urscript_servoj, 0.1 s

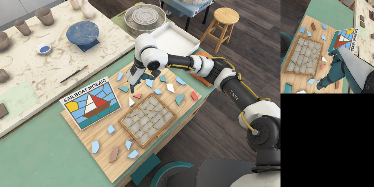R joints 17 65 111 76 -100 -10, 385 -444 259, -33 -18 -93, 79 49 -38, 72, tips 15 -12 123, 16 105 124, 6 44 74, -10 40 66, -22 39 60. Torso joints 460. Base. Camera 330 -31 924, 8 -48 -87, -99 -13 -1
servoj([0.2980, 1.1313, 1.9295, 1.3217, -1.7533, -0.1696])
rq_move(64)
set_thumb([0.015, -0.012, 0.123])
set_index([0.016, 0.105, 0.124])
set_middle([0.006, 0.044, 0.074])
set_ring([-0.010, 0.040, 0.066])
set_little([-0.022, 0.039, 0.060])
set_torso([0.460])
set_base([0.000, 0.000, 0.0000])

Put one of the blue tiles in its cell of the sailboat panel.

servoj([0.3428, 1.0326, 1.9127, 1.2519, -1.8118, -0.1716])
rq_move(89)
set_thumb([0.015, -0.001, 0.124])
set_index([0.016, 0.094, 0.125])
set_little([-0.021, 0.039, 0.060])
set_base([0.000, 0.000, 0.0002])
